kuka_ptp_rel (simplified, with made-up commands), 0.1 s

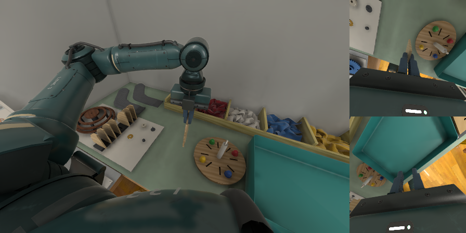R joints 145 74 -125 114 -70 101 -112, 360 -357 1102, -1 0 -100, -51 -86 0, 24. L joints 98 39 -84 115 100 -97 88, 387 123 1041, 0 0 -100, 19 -98 0, 4. Torso joints 394. Base. Head 26 43. Camera 104 36 1328, 66 32 -68, 44 -90 0

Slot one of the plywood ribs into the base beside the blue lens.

L: PTP_REL {A1 0.81, A2 -5.23, A3 -0.18, A4 -3.43, A5 0.48, A6 0.17, A7 9.88}
L: GRIP(0.0)
